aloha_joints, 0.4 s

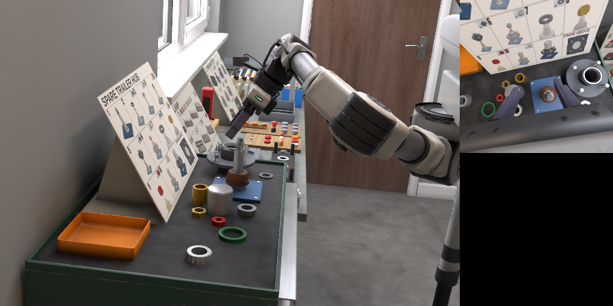R joints -58 109 67 125 92 87 -73, 696 -66 168, 53 0 -85, 1 -100 0, 68. Torso joints 647. Base. Camera 582 1265 567, 8 -94 -33, -99 -11 7
[-1.005, 1.901, 1.163, 2.189, 1.599, 1.524, -1.271, 0.62, 0.647, 0.000, 0.000, 0.000]

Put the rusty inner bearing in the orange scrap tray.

[-0.982, 1.903, 1.144, 2.304, 1.697, 1.533, -1.411, 0.62, 0.648, 0.000, 0.000, 0.000]
